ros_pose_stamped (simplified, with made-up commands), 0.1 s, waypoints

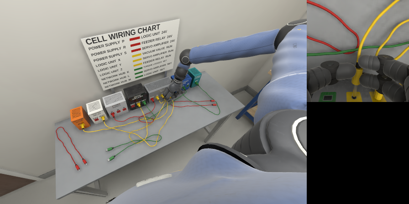R 648 -444 49, 4 16 -99, -7 98 16, 3, tips 0 -14 159, 15 10 160, -15 13 161. Base. Head -26 52. Camera 124 -42 830, 56 -27 -79, -44 -90 0
pose: {position: {x: 0.6483, y: -0.4436, z: 0.0494}, orientation: {x: -0.036, y: 0.996, z: 0.082, w: 0.023}}
gripper: {position: 0.0032}
thumb: {thumb_x: 0.0000, thumb_y: -0.0143, thumb_z: 0.1593}
index: {index_x: 0.0152, index_y: 0.0096, index_z: 0.1601}
middle: {middle_x: -0.0152, middle_y: 0.0133, middle_z: 0.1610}
base: {forward: 0.0000, left: 0.0000, turn_left: 0.000}
head: {pan: -0.451, tilt: 0.899}

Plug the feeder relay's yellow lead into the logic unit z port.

pose: {position: {x: 0.6550, y: -0.4428, z: 0.0489}, orientation: {x: -0.037, y: 0.996, z: 0.082, w: 0.023}}
gripper: {position: 0.0000}
thumb: {thumb_x: 0.0000, thumb_y: 0.0054, thumb_z: 0.1461}
index: {index_x: 0.0152, index_y: -0.0053, index_z: 0.1509}
middle: {middle_x: -0.0152, middle_y: -0.0049, middle_z: 0.1508}
base: {forward: -0.0001, left: 0.0000, turn_left: -0.001}
head: {pan: -0.465, tilt: 0.901}
